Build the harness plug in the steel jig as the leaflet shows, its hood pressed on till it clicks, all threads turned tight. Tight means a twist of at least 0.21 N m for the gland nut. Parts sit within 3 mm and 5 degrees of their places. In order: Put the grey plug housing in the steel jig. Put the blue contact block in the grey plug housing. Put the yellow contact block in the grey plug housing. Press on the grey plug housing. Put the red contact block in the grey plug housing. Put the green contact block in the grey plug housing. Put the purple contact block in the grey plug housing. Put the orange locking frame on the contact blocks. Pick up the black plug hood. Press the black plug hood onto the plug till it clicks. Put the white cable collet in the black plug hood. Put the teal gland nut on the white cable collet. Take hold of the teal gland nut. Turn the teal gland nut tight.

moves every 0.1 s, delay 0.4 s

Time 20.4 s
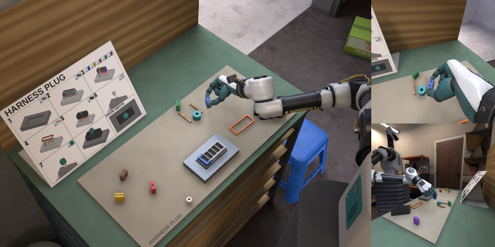C554 R525787487440578486478500597012t515527624i517565625m506544568r490540560l479539555e640747462

R494499449499484500500
R494499451499484500500
R494499455500485500500m500501499r499502499l500501499
R495499461500487500500
R496498470500490500500
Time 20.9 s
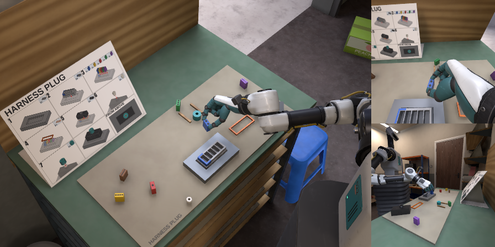C554 R522787462446578470452500587012t515527624i517565625m506544564r490541557l478541552e641758452

R497498479500493500500
R499499488500496500500
R499499493500497500500t503519494
R499499496
R499499498
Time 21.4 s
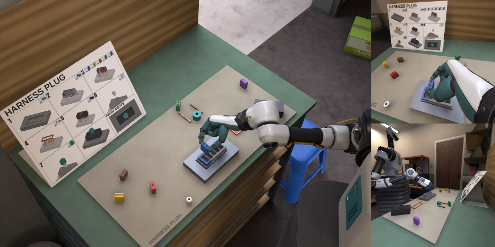C554 R520787442453578459434500575012t515527624i517565625m506545562r490543556l478542551e637772436

hold
hold
R500499499500501500500
R501500499500502501500
R501501498501502502500
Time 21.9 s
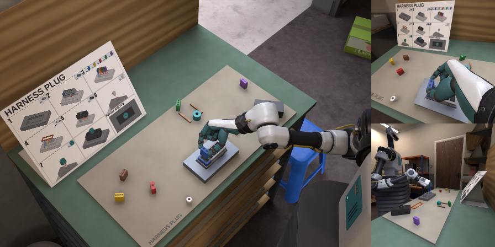C554 R520787438456578456429500571012t516528624i517565625m506545562r490543556l478542551e636774433

R501503498
R500504498
R499505499
R499505499
R499505499
R499505499
